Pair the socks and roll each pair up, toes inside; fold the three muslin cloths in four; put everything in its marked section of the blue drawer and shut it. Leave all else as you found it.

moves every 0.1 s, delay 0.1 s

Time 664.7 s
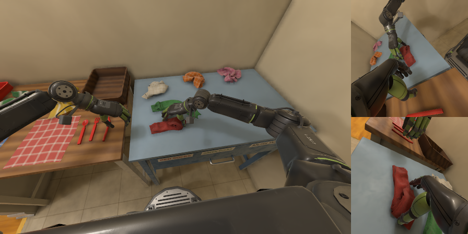C552 R500634346495600502405495532096t515488623i521604625m504606625r487607622l472603603e592583305 L438612326500600500403500476044t515483624i521424626m504424625r487423622l472421609e375563259 E492552

R499500496498500496500
R499500497498500496500
R500499497499500497500
hold
R501499499
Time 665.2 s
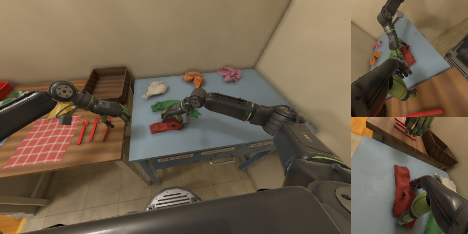C552 R499634344502600499405502532096t515488623i521604625m504606625r487607622l472603603e590582307 L438612326500600500403500476044t515483624i521424626m504424625r487423622l472421609e376563259 E492552

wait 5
Rt500502501i500499501m500499500r500499500l500499501
R502499498t500517502i500488501m500488500r500488500l500490505
R503499498
R503499498t500512501i500488500m500488500r500490499l500491504
R503499498t500505500i500490500m500488500r500489500l500490503
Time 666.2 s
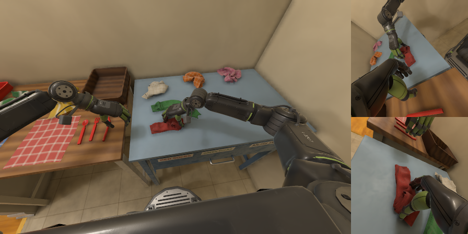C552 R500634344502600499405502532078t515501625i521593626m504595625r488596622l472595607e590582307 L438612326500600500403500476044t515483624i521424626m504424625r487423622l472421609e376563259 E492552

R503499498i500491500m500489500r500489500l500496501
R503499499t500501498i500496500m500495500r500495500l500495501
R504499499t500506499i500498500m500497500r500496500
R504499498t500514500i500492499m500495499r500493500l500493500
R503499498t501531496i500481498m500489498r500492500l500493500
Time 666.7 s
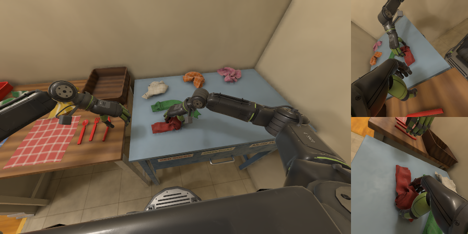C552 R502634344502600499405502532058t515510625i521582626m504583625r488583622l472584610e592582306 L438612326500600500403500476044t515483624i521424626m504424625r487423622l472421609e376563259 E492552

R503499498t503541489i500474495m500484497r500491500l500492500
R504499498t502530491i500480496m500484498r500489500l500489500
R504499498t501510497i500489498m500487499r500486500l500486500
R503499499t500497502i499493500m500493501r500487500l500488500
R503499499t499494502i499495500r500490500l500491500
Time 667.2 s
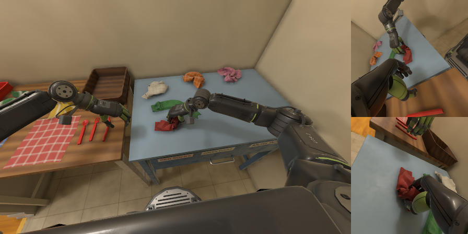C552 R503634343502600499405502532012t517538620i521564624m504565623r488567622l472568610e593582305 L438612326500600500403500476044t515483624i521424626m504424625r487423622l472421609e375563259 E492552

R503499498t499495502i500496500m500497501r500493500l500494500
R503499498t499496501i500498500l500496500
Rt500497501r500497500l500497500
Rt500498501m500498500r500497499l501497500
R501500499t500498500i500499500
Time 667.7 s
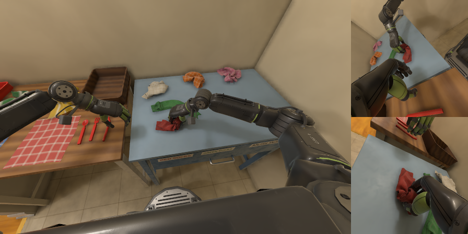C552 R504634343502600499405502532018t515528623i521561624m504562625r487558622l472559610e594582305 L438612326500600500403500476044t515483624i521424626m504424625r487423622l472421609e375563259 E492552

Rt500499500
Rr500499500
Rt500500501i500500501
hold
Rl500499500
Rt500501500i500498500m500498500r500498500l500498500
Rt500502500
R500499499499500498500r500498500
R500498499499499496500m500498500r500498500l500499500
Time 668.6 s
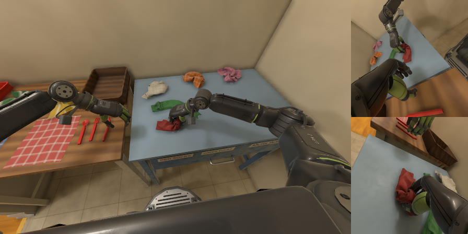C552 R504634343503600499405503532018t515527625i521559626m504560625r487555622l473556610e594582305 L438612326500600500403500476044t515483624i521424626m504424625r487423622l472421609e375563259 E492552

R499498500498498493500t500502500i500498500l500498500e489492510
R498498500497498491500
R497497500496498488500m500498500r500498500
R496497499496497486500t500503499i500498499l500499500
R496497500496497485500m500498500
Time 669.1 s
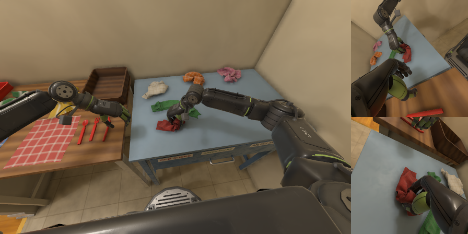C552 R503634343519598494406520528016t515527625i521558626m504558625r487553622l473554610e587578310 L438612326500600500403500476044t515483624i521424626m504424625r487423622l472421609e375563259 E492552

R496498500496497484500i500498500
R496498500496496484500
R496498500497496485500
R496498500497497487500r500499500
R497498500498497489500m500499500l500499500
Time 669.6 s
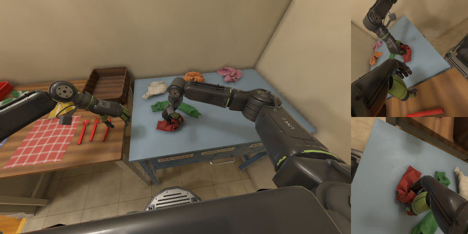C552 R502633343547588489415548520014t516528624i521557626m504557625r487552622l473554610e571574317 L438612326500600500403500476044t515483624i521424626m504424625r487423622l472421609e376563259 E492552

R499498499498498492500
R500499499499499495500
R501499499500499498500
R501499499t500503500
hold
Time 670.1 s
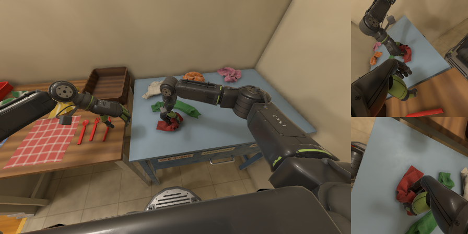C552 R502632343556582488420558516014t516528624i521557626m504557626r487551622l472553610e563572319 L438612326500600500403500476044t515483624i521424626m504424625r487423622l472421609e376563259 E492552

Rm500499500
Ri500498500m500498500r500499500l500499500
Ri500498499r500498500
Rt499503499i500497499
R502499500m500498499
hold
Rl500499500
hold
Rt500504500
R500499498t500501500i500501500m500502500r500503500l499503500
R498498498t500493500i500512501m500513501r500513501l497514502
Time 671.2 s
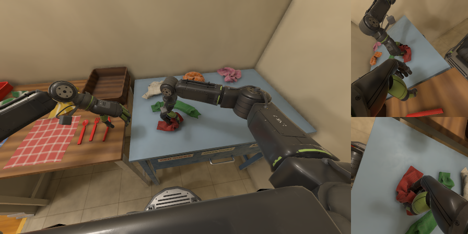C552 R502632343556582488420557516013t515528625i521556626m504555625r487550622l472551610e563572319 L438612326500600500403500476044t515483624i521424626m504424625r487423622l472421609e376563259 E492552

R497498498t500483500i500525501m500524501r499530501l498526502
R497497498t500481500i500522500m500526500r500531500l500528500
R498497498i500521499m500520499r501520499l501519499
R498499497i500519498m500516499r501510498l501513498 L501499499
R498500497i500517498m500514499l502507498
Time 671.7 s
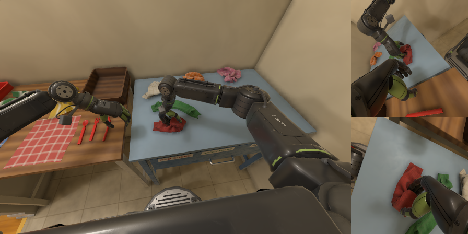C552 R500631343556582489420557517054t515509625i521577625m504579625r487583623l470583611e562571319 L438612326500600500403500476044t515483624i521424626m504424625r487423622l472421609e376563259 E492552

R497501497i500515499m500512500
R497501498i500513499m500510500
R498501498i501512500m500508501
R498501497
R498501497
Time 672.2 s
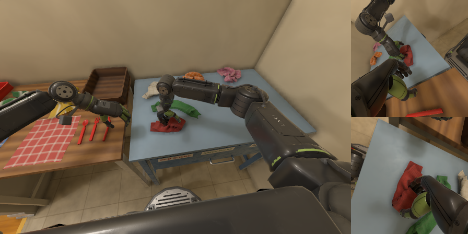C552 R498630343556582489419557517065t515508625i521587625m504589624r487586621l472588609e561571320 L438612326500600500403500476044t515483624i521424626m504424625r487423622l472421609e376563259 E492552

R498501497m500503501
R498500497
R498500497i501506500m500501501
R498499497m500500501
Ri501503500m500498501
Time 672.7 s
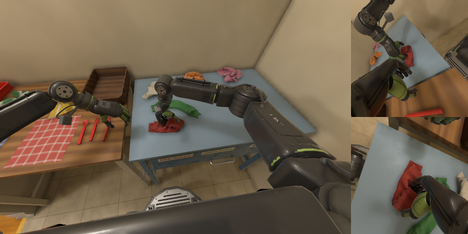C552 R496629342556582488419557517067t515508625i521590625m504590625r487586621l472588609e559571319 L438612326500600500403500476044t515483624i521424626m504424625r487423622l472421609e376563259 E492552

R500500498i500502500
Ri500501500m500497500
Ri500499500m500497499
hold
Ri500499500
Ri500498500m500499500
hold
Ri500498500
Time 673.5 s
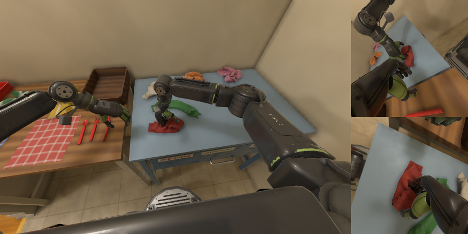C552 R496629341556582488420557516063t515508625i521587625m504585625r487586621l472588609e559571319 L438612326500600500403500476044t515483624i521424626m504424625r487423622l472421609e376563259 E492552

hold
R501498499i500498501
R500497499
R500495499500500501500i500499500
R500493499500500502500
R501492500501500503500
R501491500502501505500
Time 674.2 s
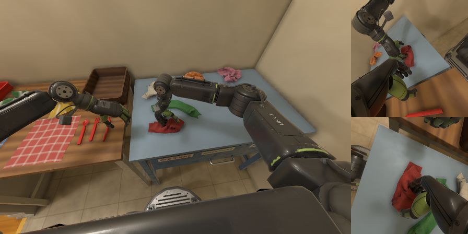C552 R496628341555583488419556516063t515508625i521585626m504585625r487586621l472588609e559570319 L438612326500600500403500476044t515483624i521424626m504424625r487423622l472421609e376563259 E492552

R501491500502501507500
R502490500502501509500
R503490501502501511500e520499498
R504490501503502512500
R505491501503502513500
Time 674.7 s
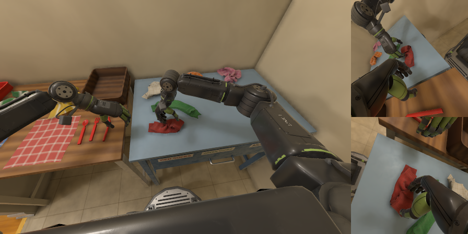C552 R495622342540591491411541520063t515508625i521585625m504585625r487586621l472588609e570569318 L438612326500600500403500476044t515483624i521424626m504424625r487423622l472421609e376563259 E492552

R505493501503502514500
R505494502503502514500
R505495502503502512500
R505496501502502510500
R504497500502501508500
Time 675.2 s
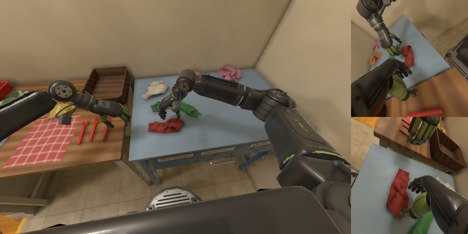C552 R496620343519598496405520525063t515508625i521585625m504585625r487586621l472588609e580572315 L438611326500600500403500476044t515483624i521424626m504424625r487423622l472421609e375563259 E492552

R503497500501501506500
R502497500501501504500
hold
R501499499500500501500
hold
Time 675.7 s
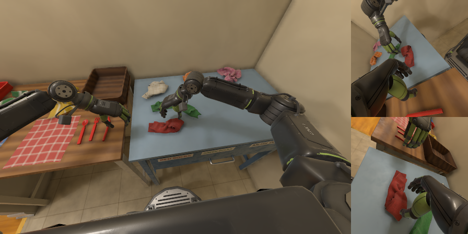C552 R497619344509600498404510527063t515508625i521585625m504585625r487586621l472588609e586574312 L438611326500600500403500476044t515483624i521424626m504424625r487423622l472421609e375563259 E492552

hold
R501500499t500511500i500488500m500488500r500488500l500487500
R501500499500500501500
R502501499501500502500t500510500i500488500m500488500r500488500l500488500
R504501499501500502500t500509500m500495500r500495500
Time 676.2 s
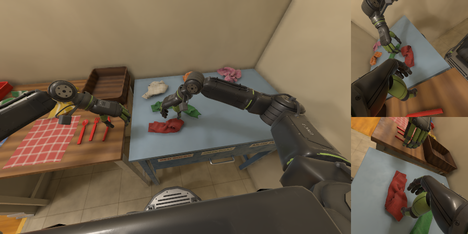C552 R497619344508600497404509526046t515515625i521576626m504576625r487577622l472578609e586575312 L438611326500600500403500476044t515483624i521424626m504424625r487423622l472421609e375563259 E492552

R505502499501500503500t500503500i500495500m500495500r500495500l500496500
R505502499501500504500t500504500
R506502499501500504500t500504499i500497500
R505502499501500504500t501514497i500493498m500496499
R506503499501500504500t500501500i500501500m499500500
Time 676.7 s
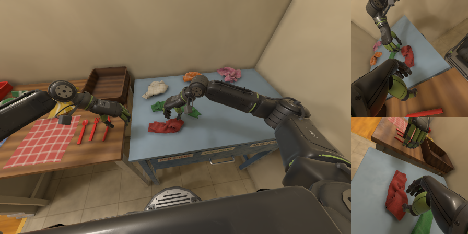C552 R499621344503600499404503527030t515523625i521569625m504569625r487570622l472571609e590577309 L438611326500600500403500476044t515483624i521424626m504424625r487423622l472421609e375563259 E492552

R505503499501500504500i500502500m500501500
R506503499501501504500
R506503499501500504500
R505504499501500504500
R504504499501500504500
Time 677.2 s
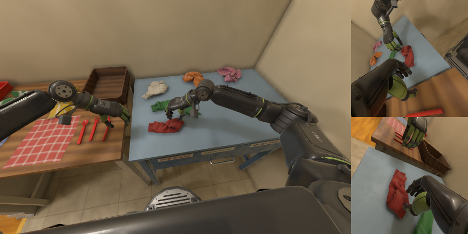C552 R501623344495600501404495527029t515525625i521569625m504569625r487569622l472571609e595579306 L438611326500600500403500476044t515483624i521424626m504424625r487423622l472421609e375563259 E492552

R504504499501500503500
R503505499501500502500
R502506499
R501508499500500501500
R501508499
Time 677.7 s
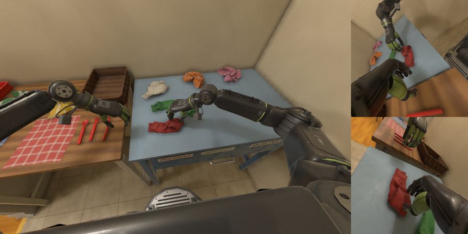C552 R503626344490600503404490527029t515525625i521569625m504569625r487569622l472571609e597581303 L438611326500600500403500476044t515483624i521424626m504424625r487423622l472421609e375563259 E492552

R501508499
R500508499
R500507499
R501506499
R501505500
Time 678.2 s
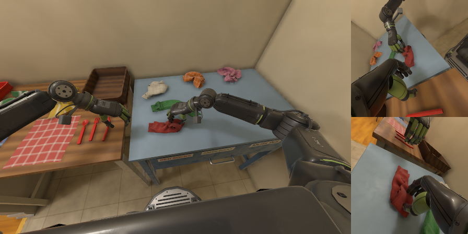C552 R503631344490599502404490527029t515525625i521569625m504569625r487569622l472571609e597583302 L438611326500600500403500476044t515483624i521424626m504424625r487423622l472421609e375563259 E492552

hold
R501501499
R501501499t499500500
hold
hold
Rt499499500
hold
hold
hold
hold
hold
Rt499498500
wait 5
Rm500499500r500499500l500498500
Rt500504500i500496500m500495500r500495500l500495500
R502500499
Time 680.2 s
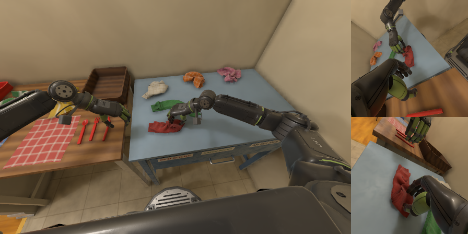C552 R503632344490599502404490527029t515525624i521569625m504569625r487569622l472570609e597584302 L438611326500600500403500476044t515483624i521424626m504424625r487423622l472421609e375563259 E492552

Ri500496500m500495500r500495500l501495500
R502499498t500503500i500496500m500495500r500495500l501495500
Rt499503500i500496500m500495500r500495500l500495500
R502499499t500504500i500496500m500495500r500495500l500495500
Rt500504500i500496500m500495500r500495500l500495500
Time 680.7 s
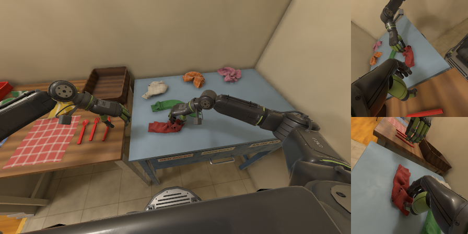C552 R503632344490599502404490527018t515529624i521563625m504561625r487561622l473563609e597584302 L438611326500600500403500476044t515483624i521424626m504424625r487423622l472421609e375563259 E492552

R502499499t500504500i500496500m500495500r500495500l500495500
Rt500504500i500495500m500495500r500495500l500495500e501496501
R501499499t500505500i500495500m500495500r500495500l500495500
R501499499t500505500i500495500m500494500r500495500l500495500
Rt500506500i500494500m500494500r500495500l500495500
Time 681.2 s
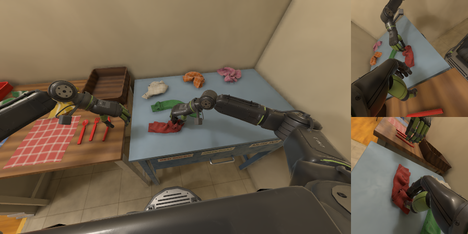C552 R504632344490599503404490527007t515533625i521557626m504554626r487554622l472555609e598583302 L438612326500600500403500476044t515483624i521424626m504424625r487423622l472421609e375563259 E492552

Rt500507499i500494499m500493499r500495500l500495500
Rt500505499i500492498
Rt501512496m500495497
Rt503529489i498485494m501491495
Rt505543477i497478489m501487492
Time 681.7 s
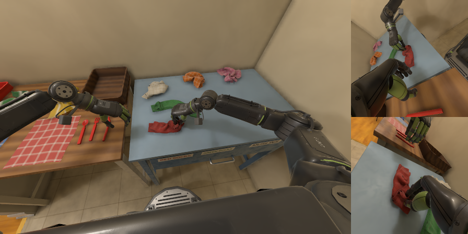C552 R504632343490599502404490527003t515534626i522552626m504550627r487547622l472549609e598583302 L438612326500600500403500476044t515483624i521424626m504424625r487423622l472421609e375563259 E492552

Rt506547473i496475487m502485491
hold
hold
hold
R500498499500500499500
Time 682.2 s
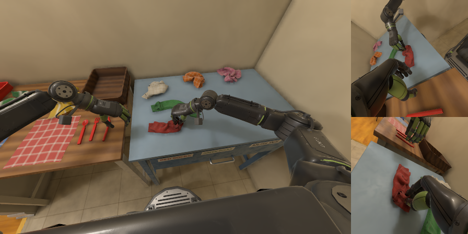C552 R504632343490599502404490527000t515539624i522553626m503551627r487547622l472548609e598583302 L438612326500600500403500476044t515483624i521424626m504424625r487423622l472421609e375563259 E492552

R501497499500500497500
R501495499499499495500
R501494499498499493500
R501491499498499490500i496474486
R501490499497499487500
